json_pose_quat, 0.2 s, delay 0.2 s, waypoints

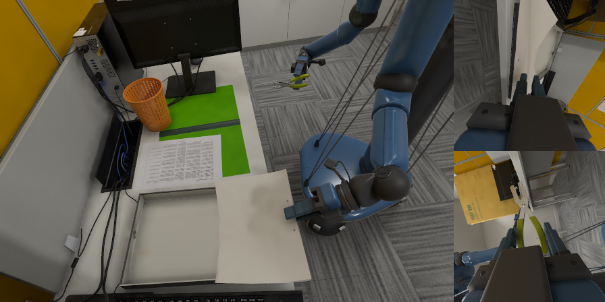R 305 -138 735, 24 97 -1, -5 0 -100, 60. L 349 557 833, 85 15 -50, 50 9 86, 14. Base. Camera 402 849 1436, 18 -62 -76, -98 -14 -11
{"right": {"position": [0.305, -0.138, 0.735], "rotation": [0.700, -0.703, 0.106, -0.068], "gripper": 0.060}, "left": {"position": [0.349, 0.557, 0.833], "rotation": [0.319, 0.557, 0.664, 0.383], "gripper": 0.014}, "base": [0.000, 0.000, 0.000]}

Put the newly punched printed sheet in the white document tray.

{"right": {"position": [0.305, -0.137, 0.735], "gripper": 0.059}, "left": {"position": [0.339, 0.555, 0.838], "rotation": [0.320, 0.557, 0.664, 0.383], "gripper": 0.016}}
